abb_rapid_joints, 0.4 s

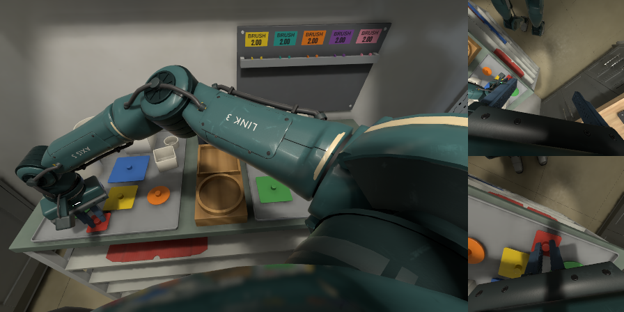R joints 90 -8 -123 53 -69 64 -124, 523 49 878, 1 0 -100, 0 100 0, 14. L joints 151 59 -112 109 -51 109 -129, 331 279 1273, 0 0 -100, 0 100 0, 110. Torso joints 446. Base. Head -40 45. Camera 91 -52 1376, 54 -46 -71, -65 -76 0
T_ROB_R: MoveAbsJ [90.2,-8.4,-123.4,53.0,-68.7,63.9,-123.6], vmax, fine, tool0;
T_ROB_R: g_MoveTo 14.4;
T_ROB_L: MoveAbsJ [150.7,59.0,-112.4,109.2,-51.3,109.1,-129.2], vmax, fine, tool0;
T_ROB_L: g_MoveTo 110.0;
Set_torso [445.9];
Set_base [0.0,0.0,0.0];
Set_head [-40.2,45.1];

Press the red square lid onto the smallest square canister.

T_ROB_R: MoveAbsJ [95.6,-5.2,-121.9,59.8,-67.8,65.8,-119.5], vmax, fine, tool0;
T_ROB_R: g_MoveTo 0.2;
T_ROB_L: MoveAbsJ [150.7,59.0,-112.4,109.3,-51.3,109.1,-129.1], vmax, fine, tool0;
Set_base [-0.1,0.0,0.0];
